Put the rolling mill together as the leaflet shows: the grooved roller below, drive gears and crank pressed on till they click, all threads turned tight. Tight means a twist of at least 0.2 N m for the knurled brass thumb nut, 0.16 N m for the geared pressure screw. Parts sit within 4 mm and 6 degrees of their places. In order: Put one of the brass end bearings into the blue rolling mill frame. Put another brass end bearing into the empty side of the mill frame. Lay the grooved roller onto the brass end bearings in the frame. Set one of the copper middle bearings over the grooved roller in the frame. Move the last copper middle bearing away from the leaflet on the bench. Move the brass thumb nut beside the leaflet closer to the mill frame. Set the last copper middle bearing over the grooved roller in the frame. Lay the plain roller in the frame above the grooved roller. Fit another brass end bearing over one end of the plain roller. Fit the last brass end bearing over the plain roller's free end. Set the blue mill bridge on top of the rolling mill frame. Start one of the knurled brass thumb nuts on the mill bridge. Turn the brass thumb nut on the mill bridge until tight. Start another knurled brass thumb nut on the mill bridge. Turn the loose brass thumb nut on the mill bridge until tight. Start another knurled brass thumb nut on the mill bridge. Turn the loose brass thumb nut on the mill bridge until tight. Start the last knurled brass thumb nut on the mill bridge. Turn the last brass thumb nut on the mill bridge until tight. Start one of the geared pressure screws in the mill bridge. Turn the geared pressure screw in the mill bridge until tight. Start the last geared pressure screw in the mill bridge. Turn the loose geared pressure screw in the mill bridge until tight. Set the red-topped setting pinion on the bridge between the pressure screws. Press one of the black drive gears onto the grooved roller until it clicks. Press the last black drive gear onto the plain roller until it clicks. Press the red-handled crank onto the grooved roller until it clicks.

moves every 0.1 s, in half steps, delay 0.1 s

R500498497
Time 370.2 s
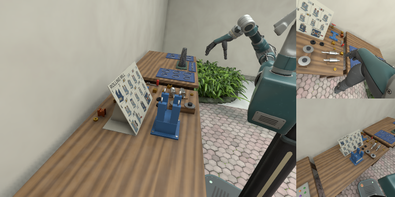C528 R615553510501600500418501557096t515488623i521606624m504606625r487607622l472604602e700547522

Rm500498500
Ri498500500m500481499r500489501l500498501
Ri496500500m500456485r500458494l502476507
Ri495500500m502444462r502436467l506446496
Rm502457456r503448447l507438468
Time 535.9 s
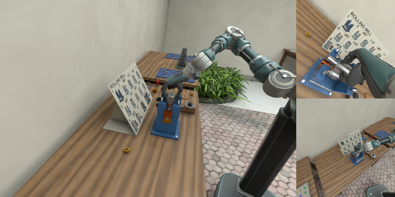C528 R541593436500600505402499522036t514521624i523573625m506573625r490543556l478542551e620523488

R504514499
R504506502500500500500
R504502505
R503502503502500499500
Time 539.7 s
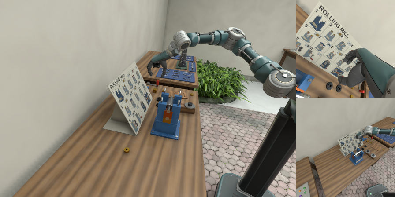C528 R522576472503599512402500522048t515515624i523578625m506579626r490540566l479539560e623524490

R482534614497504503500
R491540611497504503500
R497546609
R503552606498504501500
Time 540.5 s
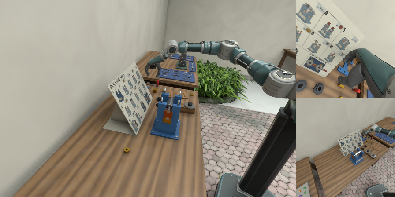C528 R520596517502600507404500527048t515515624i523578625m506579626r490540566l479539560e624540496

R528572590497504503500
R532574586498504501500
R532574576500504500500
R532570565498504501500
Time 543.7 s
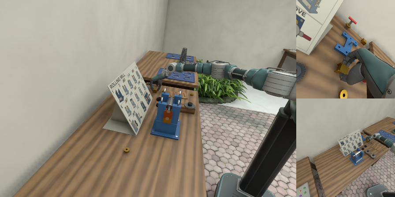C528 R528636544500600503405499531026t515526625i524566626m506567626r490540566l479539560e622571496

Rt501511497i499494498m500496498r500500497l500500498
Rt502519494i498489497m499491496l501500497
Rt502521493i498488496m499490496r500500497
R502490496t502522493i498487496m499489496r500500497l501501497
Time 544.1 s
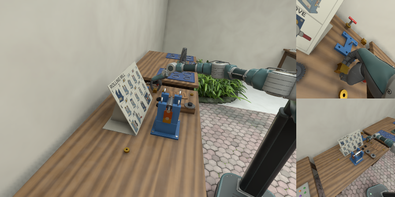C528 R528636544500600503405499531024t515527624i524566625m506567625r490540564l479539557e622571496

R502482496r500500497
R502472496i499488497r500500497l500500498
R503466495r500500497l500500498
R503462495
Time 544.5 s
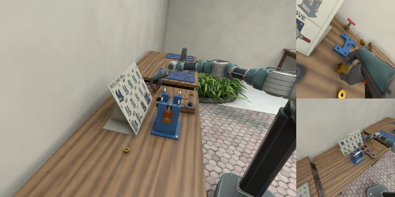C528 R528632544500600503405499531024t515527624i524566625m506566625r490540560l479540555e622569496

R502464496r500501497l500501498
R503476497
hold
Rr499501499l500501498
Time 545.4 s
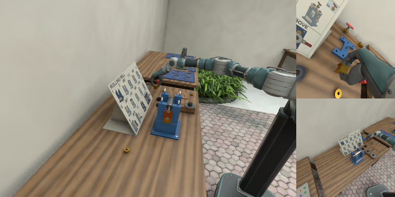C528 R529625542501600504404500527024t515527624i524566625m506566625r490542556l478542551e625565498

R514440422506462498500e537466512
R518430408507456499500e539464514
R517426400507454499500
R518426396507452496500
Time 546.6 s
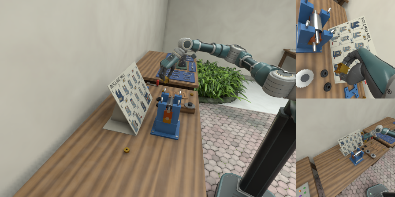C528 R539585484494598518422506438023t515527624i524566625m506566625r490542556l478542551e640547502

R521446384506452498500
R521456381507452499500
R519472382507452499500
R517502392506454498500
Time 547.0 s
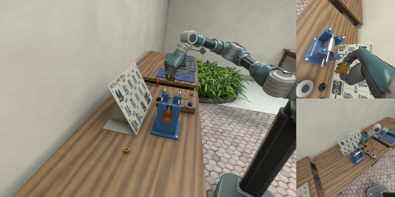C528 R543575462488597521447512416023t515527624i524566625m506566625r490542556l478542551e634544500

R516528412506458498500
R512544444506468498500t501521493m500490497
R508544472504478499500
R503528492500488500500
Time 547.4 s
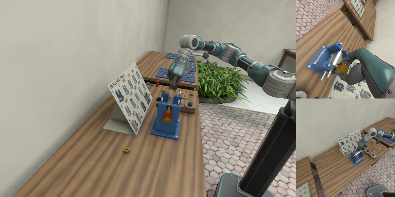C528 R546581446484596521472516405023t515527624i524566625m506566625r490542556l478542551e627545498

R502510496
hold
hold
R503498500500500503500
R504498505498500507500
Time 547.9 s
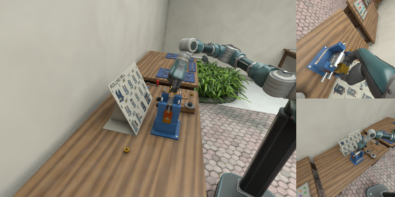C528 R546584446484597520475516404023t514527624i524566625m506567625r490542556l478542551e627547498

R504506505
R504514502
R502516499
R502512499
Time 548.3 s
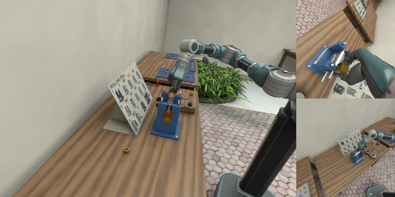C528 R546586447481596519475514404023t514527624i524566625m506567625r490542556l478542551e629548499

R503506500
R506502500499500498500
R503504503490500495500
R498508507484498490500
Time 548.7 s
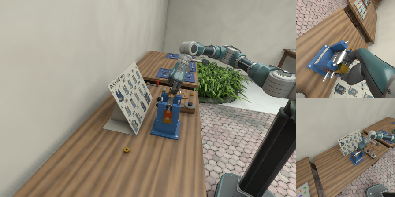C528 R546588447481596519475514404023t514527624i524566626m506567625r490542556l478542551e629548499

R497506505486498491500
hold
hold
hold
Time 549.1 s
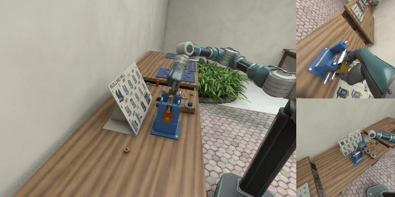C528 R546589448486598511476507403023t514528624i524566626m506567625r490542556l478542551e628551499

hold
R500504503493500495500
R498510504486500491500
R497514505482500489500
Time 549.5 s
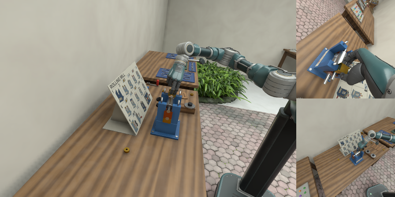C528 R546589448487599509476506403023t514528624i524566626m506567625r490542556l478542551e628552499

R498516504484502490500
R500520503
R503522500
R502516499
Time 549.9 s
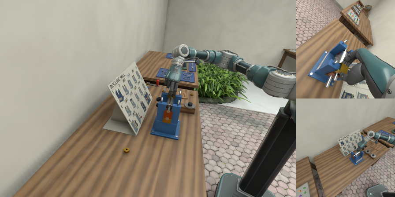C528 R545593449493600498475497403023t514528624i524566626m506567626r490542556l478542551e627556499

hold
hold
Rt503520494m500489495
Rt502515496i499490498m500491497
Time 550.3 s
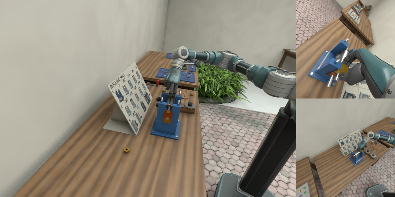C528 R545595449493600499475497403024t514527624i524566626m506567625r490542556l478542551e628556499

Rt501505499i500497499m500497499
R503498500t499500500i500501500m500501500
R503496500t500499500i500502500m500501500
Rt500498500i500502500m500502500
R503494497t500497500i500502500m499502500
R503494497t500494500i499506500m499505500r500499501l500499501
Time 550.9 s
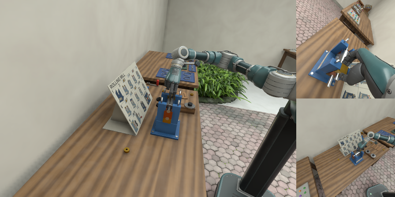C528 R545595449493600499475497403028t514526624i524569626m506569626r490542556l478542551e628556499

R500490497t500493500i499507499m500507499r500497503
R500484497t501494500r500498506l500499504
R500474497l500499504
R500464497l501499506
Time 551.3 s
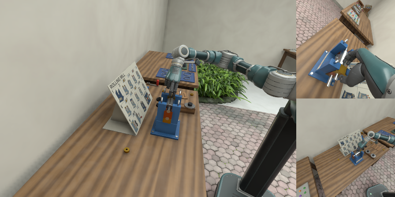C528 R545593449493600499475497403041t514519624i523575625m506576625r490540559l478540552e628555499

R500448497r500500502
R500438497r500500502l501499504
R502442496r500500502l500500502
R502454496r500500502
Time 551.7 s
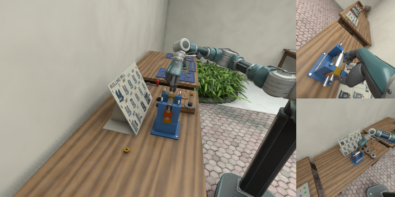C528 R545581449493600499475497403043t515518624i523576625m506577625r490540564l479539559e626552498

R500474497r500500502
R502490499
hold
hold
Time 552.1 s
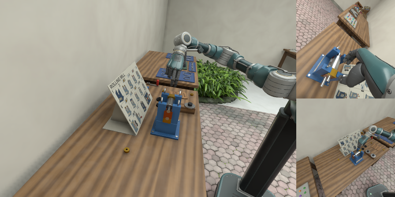C528 R545577449493600499475497403043t515518624i523576625m506577625r490540566l478539559e625551498

hold
hold
R502500499
hold
hold
R500500497
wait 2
B501497496
B502492490
B504486481
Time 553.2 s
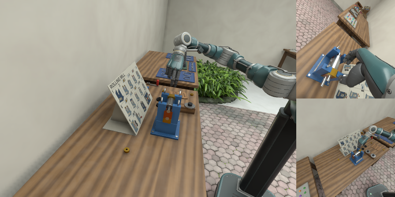C528 R545577449493600499475497403043t515518624i523576625m506577625r490540566l478539559e625551498

B505481474
B507476466
B508470459
B509466452
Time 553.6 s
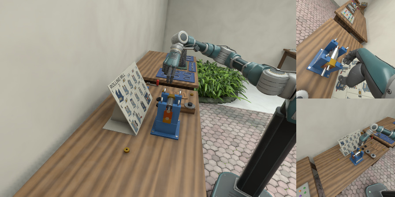C528 R541577462493600500469497405043t515518624i523576625m506577625r490540566l478539559e624551505

B509461447
B509458442
B510455438
B511452434
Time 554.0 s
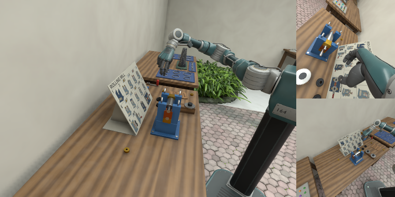C528 R535577489493600501455497411043t515518624i523576625m506577625r490540566l478539559e624551520

B511450431
B511448429
B511448427
B512448427
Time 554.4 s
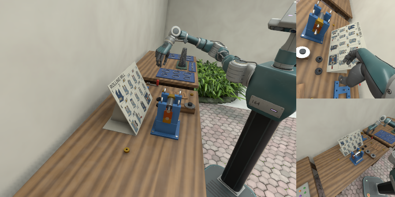C528 R534577526493600502439497421043t515518624i523576625m506577625r490540566l478539559e627551539

B512448428
B512449430
B511450432
B510453435
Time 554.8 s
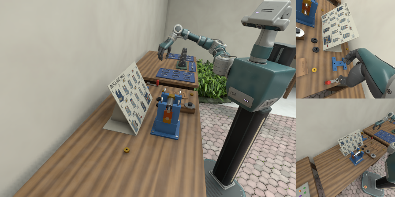C528 R541577565494600503424497435043t515518624i523576625m506577625r490540566l478539559e635551558

B510456439
B509460444
B509464449
B508468455
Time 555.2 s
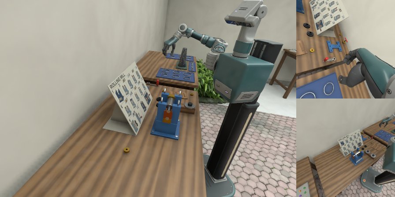C528 R553577597495600504414497450043t515518624i523576625m506577625r490540566l478539559e644551574

B507473462
B506478469
B505483477
B503489484
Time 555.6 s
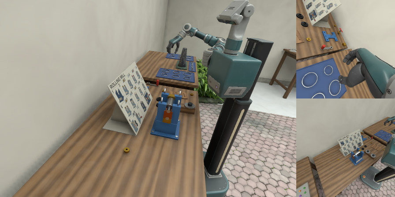C528 R564577615495600505408497460043t515518624i523576625m506577625r490540566l478539559e652551582

B501494492
hold
R500498497
hold
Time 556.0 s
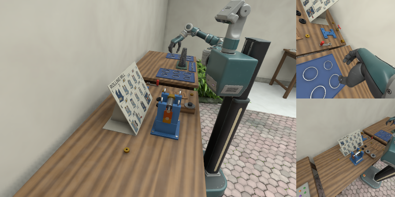C528 R567577620495600505407497463043t515518624i523576625m506577625r490540566l478539559e654551585

hold
R479508492501494502500
R457516484503488500500
R429528474504482502500
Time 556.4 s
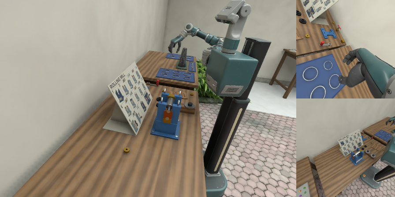C528 R566577620495600505408497462043t515518624i523576625m506577625r490540566l478539559e654551585

R411536469504478502500
R398542462505474503500
R394544460508472503500
R391546460508470503500
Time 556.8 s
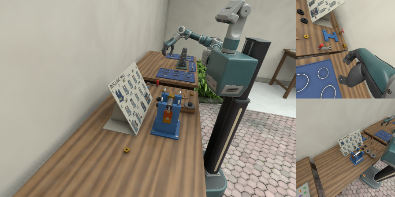C528 R550584614493599507415497448043t515518624i523576625m506577625r490540566l478539559e643553591

R391546460507470505500
R391548460507470505500
R392548459508470503500
R394548460508470503500
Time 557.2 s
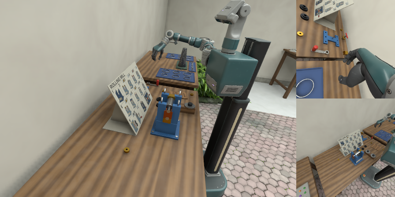C528 R527594607488599510428498431043t515518624i523576625m506577625r490540566l478539559e625555597

R392550462507472505500
R395552462507472505500
R395550462507470505500
R398552462508470503500
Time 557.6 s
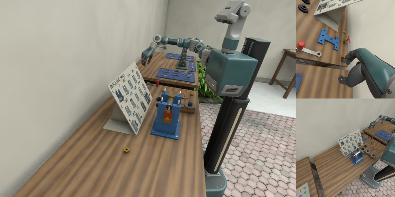C528 R505605600484598511443500418043t515518624i523576625m506577625r490540566l478539559e602557599

R399554463508472503500
R406554465507472505500
R417550469505474503500
R438546475505480503500e418518460
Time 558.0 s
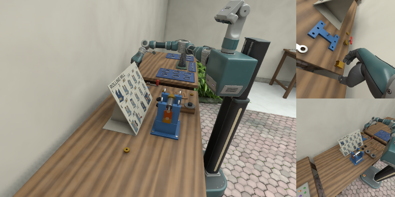C528 R483616592479597512462503408043t515518624i523576625m506577625r490540566l478539559e578561593

R460538482505486503500
R482520492
hold
R504498499500500500500
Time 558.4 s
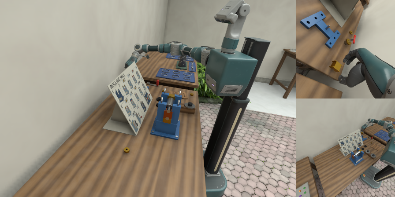C528 R473624589477596512472505404044t515518624i523576625m506577625r490540566l478539559e566564587

hold
hold
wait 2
R503496497
R505494496
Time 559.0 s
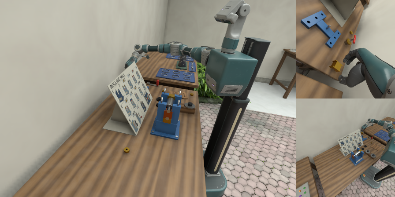C528 R473624589477597512472505404044t515518624i523576625m506577625r490540566l478539559e566564587

hold
hold
hold
R499506490500498500500
R496516480501496502500
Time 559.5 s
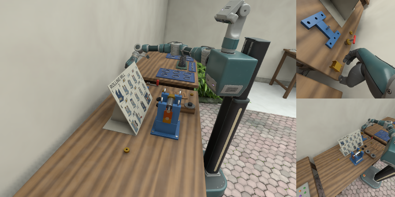C528 R474624589477597512472505404044t515518624i523576625m506577625r490540566l478539559e566564588

R496530480
R499538487500498500500
R502536496
R503528497
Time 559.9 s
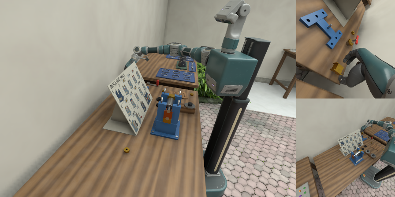C528 R472629586476596512474505404044t515518624i523576625m506577625r490540566l478539559e564566587

R503522497
R503520497
R503512497
hold
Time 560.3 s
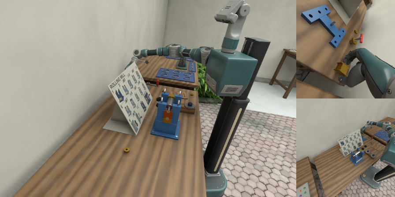C528 R472635586476596511474505404044t515518624i523576625m506577625r490540566l478539559e563568585

R503498497
hold
Rt500502500i500498500m500498500
Rt500508500i500493500m500492500
Rt500511500i500489500m500489500
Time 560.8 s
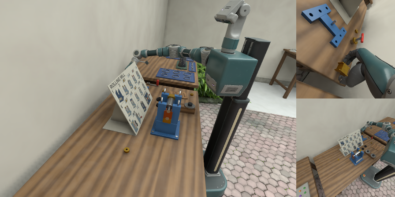C528 R472636586476596511474505404039t515520624i523574625m506574625r490540566l478539559e563569586

Rt500511500i500489500m500488500
Rt501500500i500501500m500499500
Rt501506498i500500499m500499498r500500499l501500499
Rt501515495i499496498m500496497r500500497l501500497
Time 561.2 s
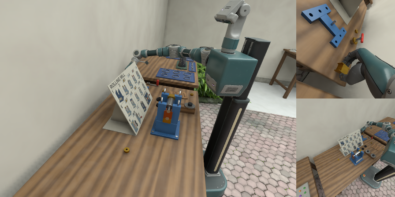C528 R472635586476596511474505404028t515525624i523568625m506568625r490540566l478539559e563568586

Rt502520494i499491498m500492497
R503496497t501517495m499491497r500500497
R503490497t501518495i499489498m499489497r500500497l500500498
R503482497l501500498
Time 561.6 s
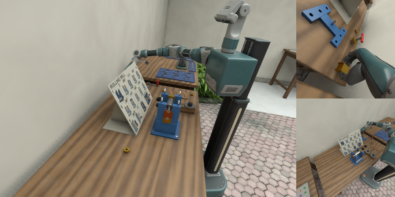C528 R472636586476596511474505404024t516528623i523568625m506567624r490540562l479539556e563569586

R500470497t501519494r500500497l501501498
R500464497r500501497l500501498
R502460499
R503464497r500501498l500500498
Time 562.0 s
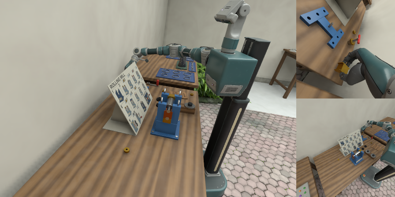C528 R472629586476596511474505404024t515528624i523567625m506567625r490541559l479540553e564566586

R503476497
Rr500501498l500501498
hold
hold
Rr499501499
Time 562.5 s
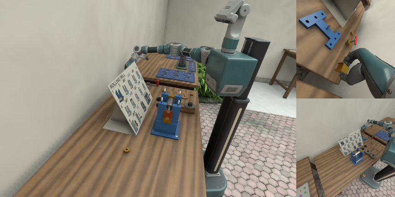C528 R472627586476596511474505404024t515528624i523567625m506567625r490542556l478541551e565566587

hold
hold
R505498496
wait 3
R512480489
R523462480
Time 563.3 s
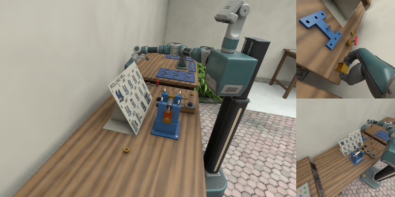C528 R472627586476596511474505404024t515528624i523567625m506567625r490542556l478541551e565566587

R539442463
R552432447
R561426430498500501500
R568426422
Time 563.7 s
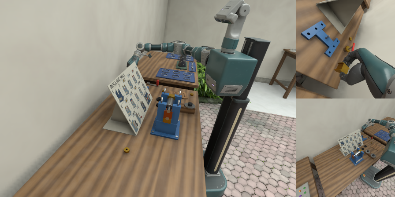C528 R479617579476596512474506404024t515528624i523567625m506567625r490542556l478541551e574562592

R568428417
R568432414
R564434409497500500500
R564438407496498501500
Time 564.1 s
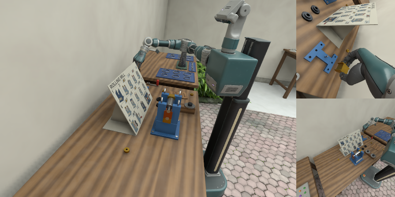C528 R493603563476596512474505404024t515528624i523567625m506567625r490542556l478541551e587558596

R565440404495498504500
R563444402495498504500
R562446401495498504500
R559448398495498504500
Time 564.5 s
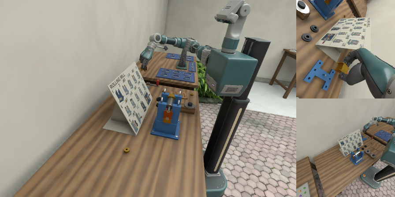C528 R506592544473596510474503403024t515528624i523567625m506567625r490542556l478541551e594556598

R558452393497498505500
R557454392497498505500
R556458390494496505500
R551462389494496505500
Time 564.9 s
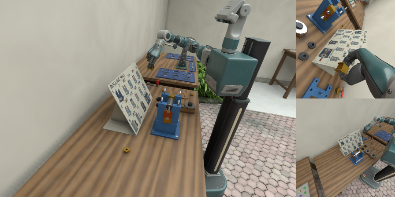C528 R517582523470595508475501403024t515528624i523567625m506567625r490542556l478541551e592556597

R549464386495498504500
R548468384495498504500t500519495i499489497m500490496r500501500
R545472381495498504500e415456463
R544476380495498504500
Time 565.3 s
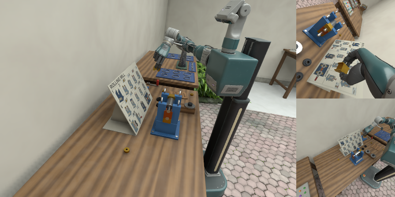C528 R527575501466594505477497403024t515528624i523567625m506567625r490542556l478541551e577554593

R544478377497498505500
R541484374497496505500
R534492375497498505500
R532496376495498504500e401452387
